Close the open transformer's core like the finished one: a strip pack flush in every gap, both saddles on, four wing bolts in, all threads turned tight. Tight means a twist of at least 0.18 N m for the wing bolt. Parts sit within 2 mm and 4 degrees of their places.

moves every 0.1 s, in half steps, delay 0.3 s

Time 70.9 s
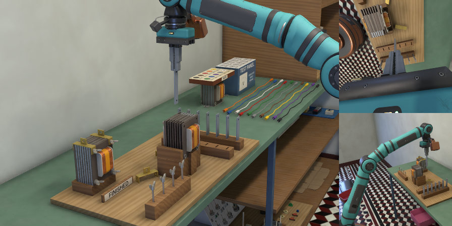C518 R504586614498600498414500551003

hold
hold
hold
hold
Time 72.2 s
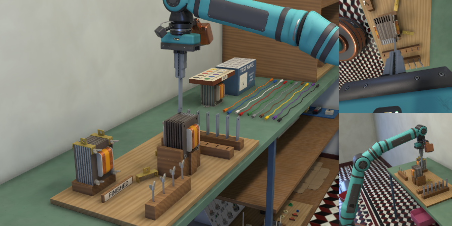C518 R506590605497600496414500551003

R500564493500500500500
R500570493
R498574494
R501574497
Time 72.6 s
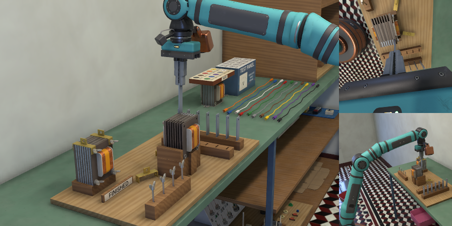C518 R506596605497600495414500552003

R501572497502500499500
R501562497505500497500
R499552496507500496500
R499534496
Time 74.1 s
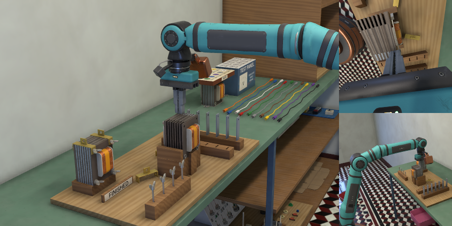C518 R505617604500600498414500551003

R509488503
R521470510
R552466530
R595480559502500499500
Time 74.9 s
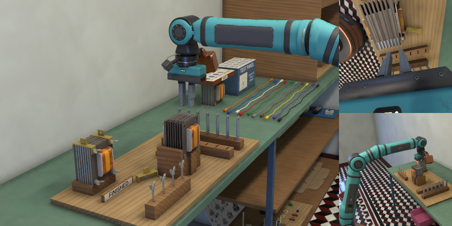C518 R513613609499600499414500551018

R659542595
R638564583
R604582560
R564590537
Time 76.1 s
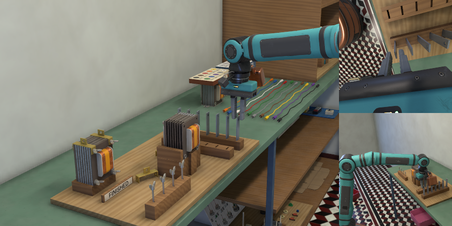C518 R555634634500600500414500551018

hold
R501498497
hold
hold
R499498498500500500482
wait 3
R501484497
R501462497
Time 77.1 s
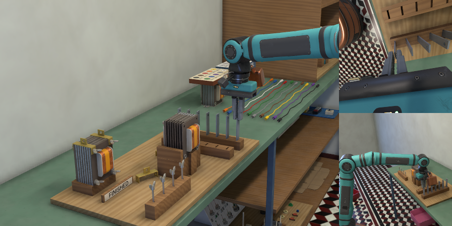C518 R554634634500600500414500551003

R501428497
R499394496
R489370483
R472354463
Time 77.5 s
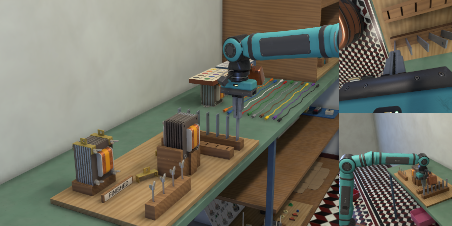C518 R554631634500600500414500551003

R452352441
R434358421
R420370407
R409384395500500500500
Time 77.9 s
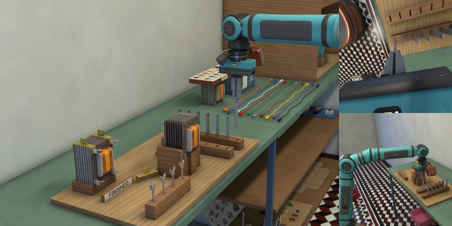C518 R552612632500600500414500552003

R402406385
R394432376502500499500
R388458368
R383478364502500499500
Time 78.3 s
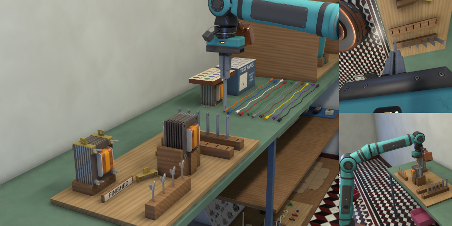C518 R540593618500600500414500551003

R383490364502500499500
R385494366502500499500
R400506384502498499500
R425520411
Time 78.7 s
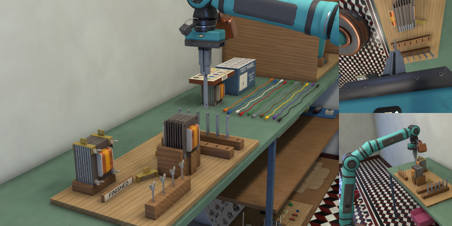C518 R523586598501600502414500552003

R455524444
R478518471
hold
hold
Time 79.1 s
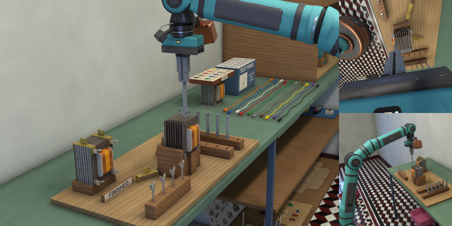C518 R507587581502600503414500551003

hold
hold
hold
hold
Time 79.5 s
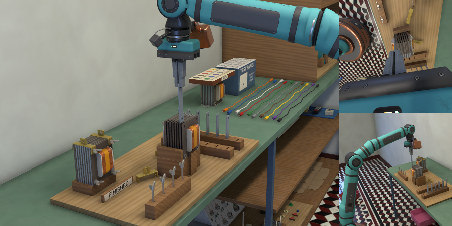C518 R505589578502600503414500551003

R506498501
R507498503
hold
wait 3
R503506501
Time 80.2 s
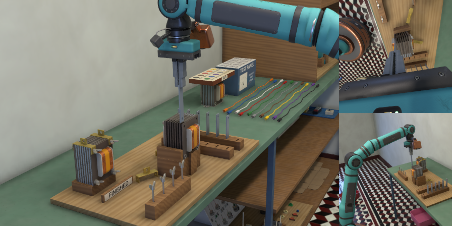C518 R506589579502600503414500551003

R503514501
R503528501
R504538502
R505552504
R506562505
R506570505
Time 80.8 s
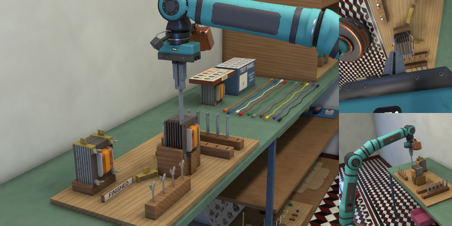C518 R506591579502600503414500551003

R506574505
R505574504
R507570503499502503500
R505562504497502502500
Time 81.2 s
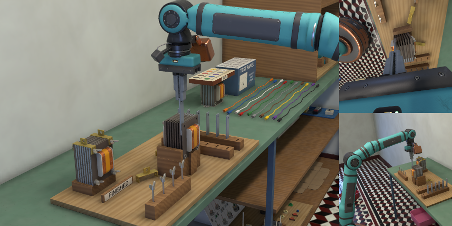C518 R506601580502600503414500551003

R505552504493500504500
R505534504
hold
hold
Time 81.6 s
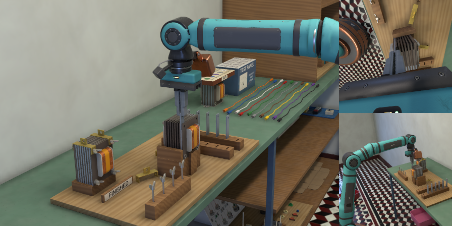C518 R506612580501600502414500551003

hold
hold
R504498502500500500515
hold
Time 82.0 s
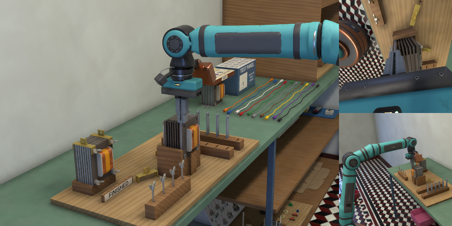C518 R507617580500600500414500551003

hold
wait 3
R503494501
R508478509
R520462525
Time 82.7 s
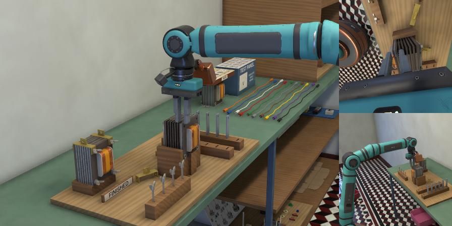C518 R507617581500600500414500551018

R547468565
R575486606
R596506638
R607516654
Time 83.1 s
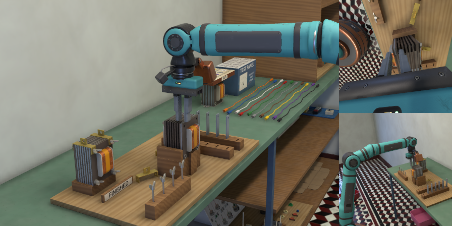C518 R508615582500600500414500551018

R611520657
R612520658
R613522660
R608526656
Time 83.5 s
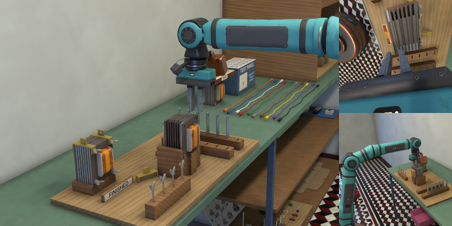C518 R519614600499600499414500551018

R596548638
R578570611
R552584573
R529582539
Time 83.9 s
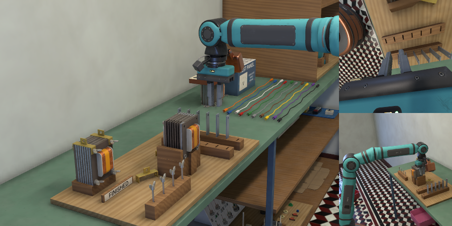C518 R538619627499600499414500551018

R513558515
R506532501
hold
hold
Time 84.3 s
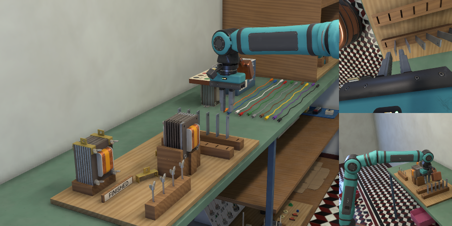C518 R546629639499600499414500551018

hold
hold
hold
hold
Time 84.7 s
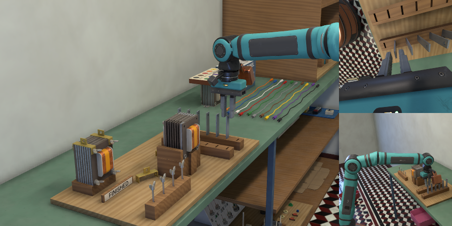C518 R547634639500600499414500551018

R499498498
R498498497
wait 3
R501496497
hold
hold
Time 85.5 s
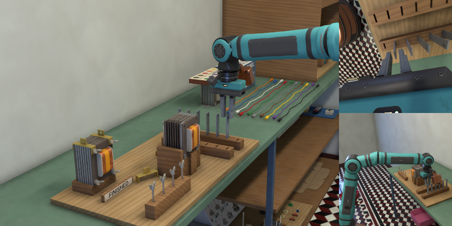C518 R546634639500600499414500551018

R501498497502500499482
hold
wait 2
R502486499
R502464499
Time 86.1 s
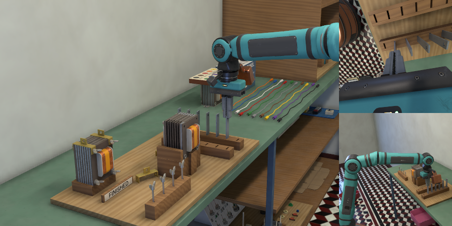C518 R546634639500600500414500551003

R501430497
R498396494
R490368482
R476354461
R460352438
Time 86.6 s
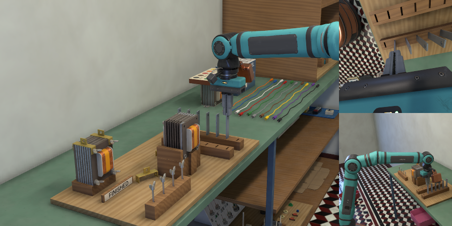C518 R546630639500600500414500551003

R444356417
R433370401
R422384389
R416406376
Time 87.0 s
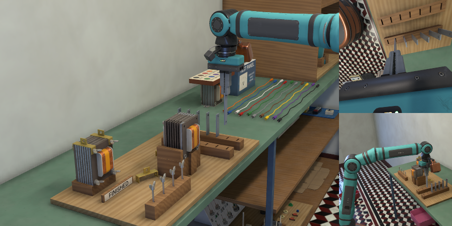C518 R543609635500600500414500551003

R407430367500500500500
R404456359502500499500
R399476356
R399490356502500499500
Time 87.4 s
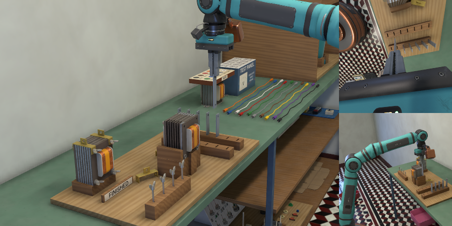C518 R532591619500600501414500551003

R399496356503500501500
R412506374
R435520404
R462524441500500500500
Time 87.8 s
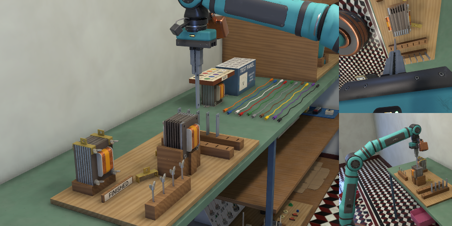C518 R517585598501600502414500551003

R483520471
hold
hold
hold
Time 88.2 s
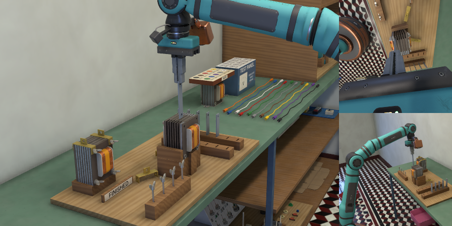C518 R505588581501600503414500551003

hold
hold
hold
R504496502
R505496504
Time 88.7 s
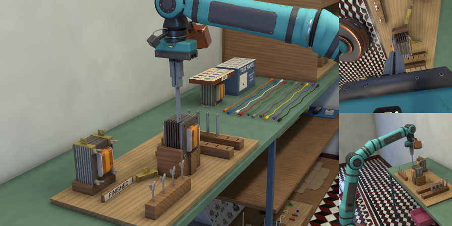C518 R504589579502600503414500551003

hold
hold
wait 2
R504506499
R504514499
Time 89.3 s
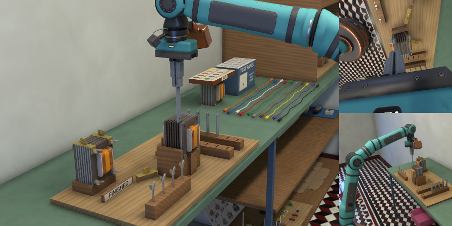C518 R504589580502600503414500551003

R504528502
R504538502502500499500
R505554504
R506564505
R507572507
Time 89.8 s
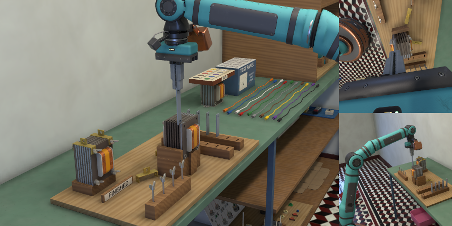C518 R504592580502600503414500551003

R506574505
R505574504498500501500
R504570502
R505562504495500503500
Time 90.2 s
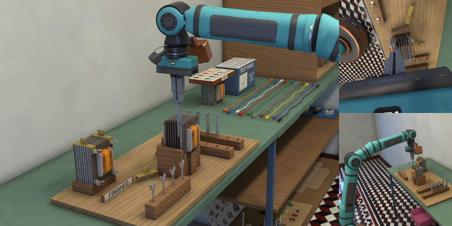C518 R504604581502600504414500551003

R505552504493500504500
R505534504
hold
hold
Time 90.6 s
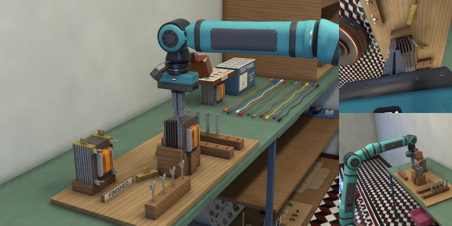C518 R505613581501600502414500551003

hold
hold
R503498501498500501515
hold
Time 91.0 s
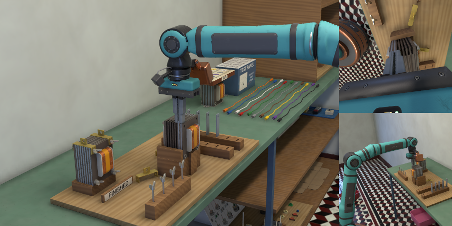C518 R505617581500600500414500551003

hold
R503496501
R504492502
R510476510
R519462528
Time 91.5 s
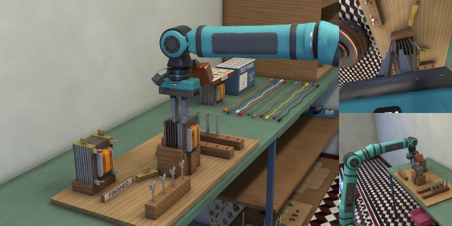C518 R505617582500600500414500551018

R540470570
R562488613
R581508648
R590516664
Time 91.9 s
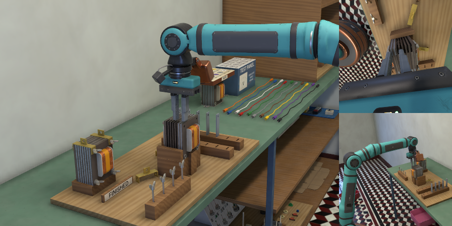C518 R506615583500600500414500551018

R595520668
R596520669
R597522671
R592526667
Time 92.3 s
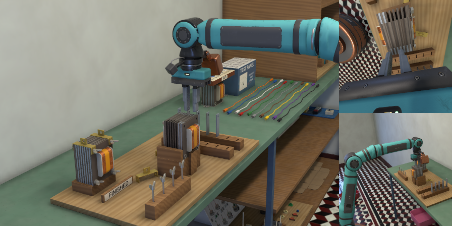C518 R516614602500600499414500551018

R581548648
R566570619503500498500
R546584578
R525584541
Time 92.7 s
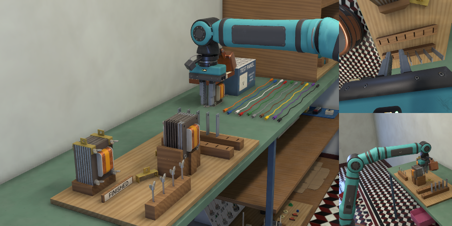C518 R530618628499600499414500551018

R510560515
hold
hold
hold
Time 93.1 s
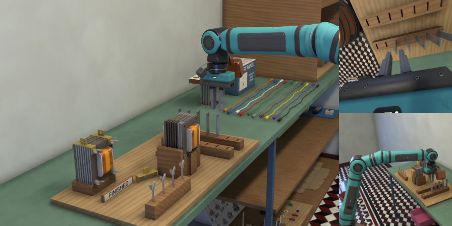C518 R538629644500600499414500551018

hold
hold
hold
hold
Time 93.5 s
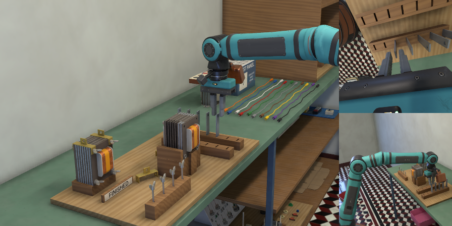C518 R538634644500600500414500551018

R498498497
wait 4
R502496499501500502482
hold
hold
hold
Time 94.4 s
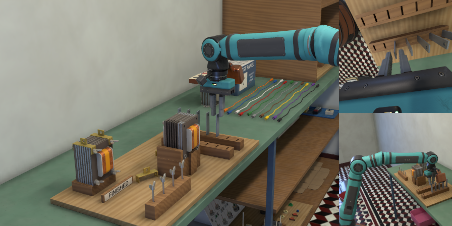C518 R538634644500600500414500551018

R501486497
R501464497
R501430497
R501396494
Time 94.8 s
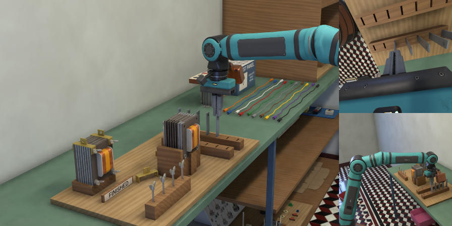C518 R538634644500600501414499551003

R494370480
R479356459
R465352434
R452358412
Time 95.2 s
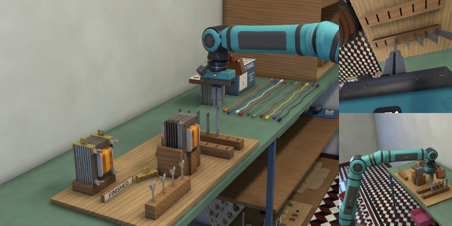C518 R538623644500600501414499551003

R442368394
R436382381
R428404370
R423430359499500498500
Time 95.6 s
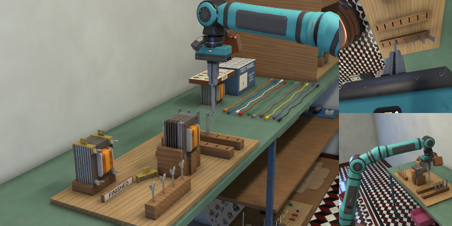C518 R533601634500600501414499551003

R418456350502500499500
R415478347503500498500
R414490345
R415496347503500498500
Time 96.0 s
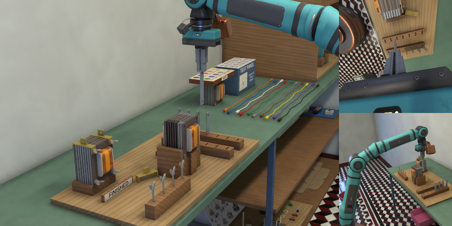C518 R521587615500600501414500551003

R426504366
R446518399
R467524438
hold
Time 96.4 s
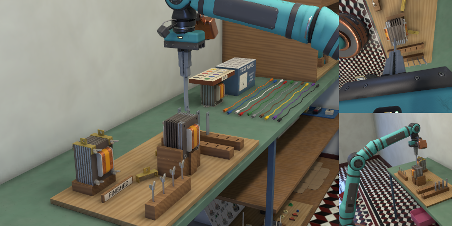C518 R508585591502600504414500551003

R497508488
hold
R502498499
hold
